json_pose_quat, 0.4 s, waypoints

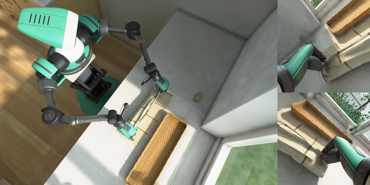R 667 -199 975, 0 0 -100, 100 0 0, 0, tips 13 38 125, 17 51 126, 4 48 127, -12 47 122, -28 88 110. L 681 137 976, 1 -1 -100, -100 -1 -1, 0, tips 16 -36 125, 20 -51 126, 4 -47 126, -13 -47 122, -27 -49 109. Base. Camera 815 -299 2082, -22 29 -93, 83 55 -2
{"right": {"position": [0.667, -0.199, 0.975], "rotation": [0.003, -0.708, -0.706, 0.000], "gripper": 0.000, "thumb": [0.013, 0.038, 0.125], "index": [0.017, 0.051, 0.126], "middle": [0.004, 0.048, 0.127], "ring": [-0.012, 0.047, 0.122], "little": [-0.028, 0.088, 0.110]}, "left": {"position": [0.681, 0.137, 0.976], "rotation": [0.001, 0.710, -0.704, 0.007], "gripper": 0.000, "thumb": [0.016, -0.036, 0.125], "index": [0.020, -0.051, 0.126], "middle": [0.004, -0.047, 0.126], "ring": [-0.013, -0.047, 0.122], "little": [-0.027, -0.049, 0.109]}, "base": [0.000, 0.000, 0.000]}

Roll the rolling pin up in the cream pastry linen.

{"right": {"position": [0.637, -0.199, 0.987], "rotation": [-0.001, -0.708, -0.706, -0.002], "thumb": [0.017, 0.060, 0.116], "index": [0.020, 0.036, 0.120], "middle": [0.005, 0.041, 0.123], "ring": [-0.012, 0.048, 0.122], "little": [-0.028, 0.089, 0.110]}, "left": {"position": [0.653, 0.137, 0.988], "rotation": [-0.004, 0.711, -0.704, 0.008], "thumb": [0.017, -0.062, 0.115], "index": [0.019, -0.036, 0.120], "middle": [0.005, -0.041, 0.123], "little": [-0.027, -0.050, 0.109]}}
